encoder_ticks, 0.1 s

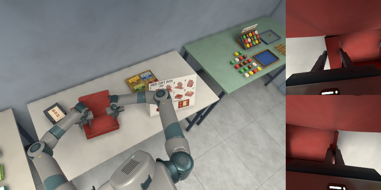R joints 80 22 -113 80 84 -62 62, 649 -127 22, 1 0 -100, -1 -100 0, 9. L joints 62 21 -78 80 64 -87 56, 650 101 44, 0 0 -100, 0 -100 0, 54. Torso joints 785. Base. Camera -24 122 1438, 47 -32 -83, -40 -91 12
2963,2300,767,2961,3009,1337,2752,9,2758,2290,1165,2959,2781,1056,2689,54,785,0,0,2048

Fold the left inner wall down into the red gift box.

2960,2299,768,2956,3012,1338,2748,0,2758,2289,1164,2958,2780,1055,2689,54,785,0,0,2048
